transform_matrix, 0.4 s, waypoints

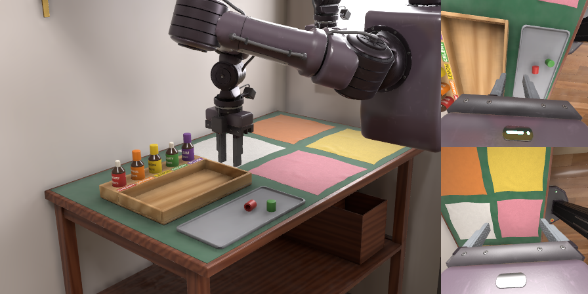R 420 -211 262, 0 0 -100, -100 -1 0, 110. L 424 190 113, 1 0 -100, -100 -1 -1, 36. Base. Camera -446 1172 598, 64 -70 -33, -74 -67 -3
right matrix: 0.009 -1.000 0.000 0.420 -1.000 -0.009 0.004 -0.211 -0.004 0.000 -1.000 0.262; gripper: 0.110
left matrix: 0.009 -1.000 0.007 0.424 -1.000 -0.009 0.002 0.190 -0.002 -0.007 -1.000 0.113; gripper: 0.036
base: 0.000 0.000 0.000

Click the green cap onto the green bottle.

right matrix: 0.009 -1.000 0.000 0.420 -1.000 -0.009 0.003 -0.211 -0.003 0.000 -1.000 0.262
left matrix: 0.008 -1.000 0.000 0.316 -1.000 -0.008 0.002 0.171 -0.002 0.000 -1.000 0.078
